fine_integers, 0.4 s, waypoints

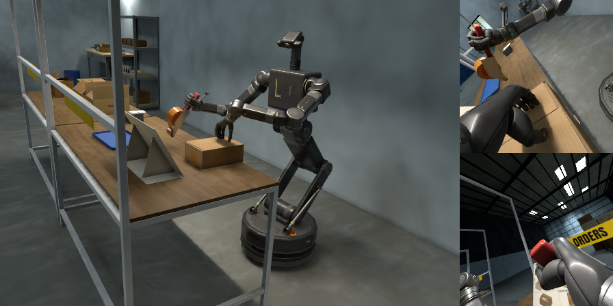R 528 -278 1064, 30 95 -7, 73 -18 66, 0, tips 17 59 100, 20 35 74, 5 34 74, -9 28 72, -22 37 97. L 490 -33 899, 1 0 -100, 9 100 0, 52, tips 15 -14 124, 21 -80 125, 4 -80 125, -13 -81 122, -27 -83 109. Base. Camera 1749 1499 1491, -61 -72 -32, -77 63 5
52834,-27758,106444,-11291,-17230,-18525,0,1653,5915,10024,1991,3499,7392,486,3370,7375,-874,2802,7169,-2178,3654,9719,49033,-3278,89899,1338,31332,-36,5166,1517,-1365,12425,2052,-8022,12515,386,-8039,12505,-1255,-8096,12161,-2721,-8276,10950,0,0,0

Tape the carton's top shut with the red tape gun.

57013,-25905,111952,-12717,-13484,-19802,0,2032,7929,7682,1981,3571,6984,558,3386,7017,-902,2916,6558,-2113,3614,9685,49015,-2982,89126,1314,31367,11,5428,1519,-1165,12425,2109,-8128,12551,352,-8044,12522,-1258,-8103,12154,-2727,-8260,10953,6,-2,0
